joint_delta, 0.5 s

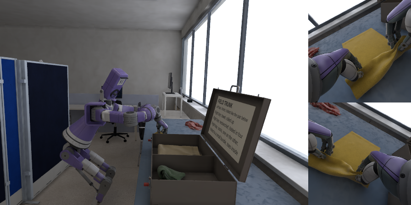R joints 126 39 -86 99 76 -72 61, 578 -74 71, -23 17 -96, 97 9 -21, 4, tips 15 38 124, 21 58 125, 4 57 125, -13 53 122. L joints 108 37 -67 103 60 -81 59, 578 72 50, -15 -17 -97, -99 9 14, 3, tips 16 -42 123, 20 -59 125, 4 -60 125, -13 -56 122. Torso joints 285. Base. Camera 475 -1727 543, 2 99 -12, 100 -2 3

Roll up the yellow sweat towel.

R489483507456577456470496t501512496i500493498m500497498r500500500 L511495514497572441503497t500491497i500508497m500502499r500500500 B500500500
